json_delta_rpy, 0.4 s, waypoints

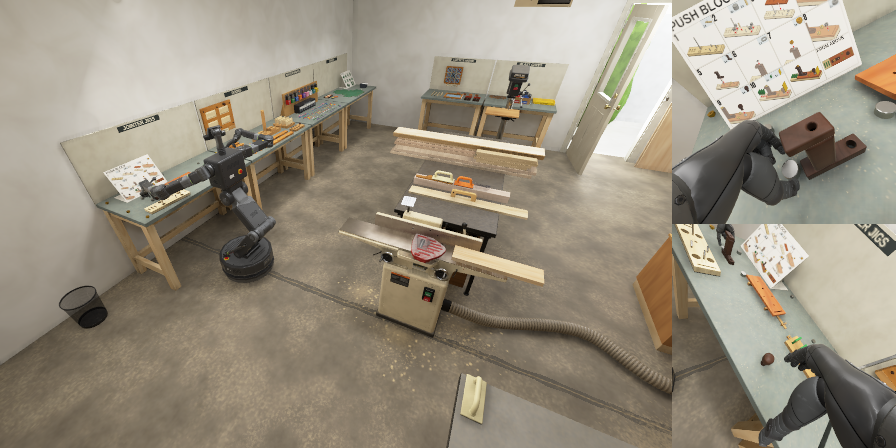R 339 -430 1067, 0 0 -100, 88 48 0, 96, tips 15 -12 123, 21 106 124, 4 106 125, -13 107 122, -28 104 102. L 626 338 887, 0 -25 -97, -100 1 0, 25, tips 15 -19 125, 15 -75 125, 6 -44 74, -10 -40 66, -22 -39 60. Base. Camera -1887 1659 2289, 37 -71 -59, -89 -45 -1

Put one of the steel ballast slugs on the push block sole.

{"left": {"position": {"x": 0.3, "y": -0.4, "z": -16.8}, "rotation": {"roll": 0.1, "pitch": -0.1, "yaw": 0.0}, "thumb": {"thumb_x": -0.2, "thumb_y": -0.1, "thumb_z": 0.0}, "index": {"index_x": -0.2, "index_y": -0.1, "index_z": 0.0}, "middle": {"middle_x": -0.1, "middle_y": -0.7, "middle_z": 0.1}, "ring": {"ring_x": 0.0, "ring_y": 0.0, "ring_z": -0.2}, "little": {"little_x": 0.4, "little_y": 0.0, "little_z": -0.7}}}
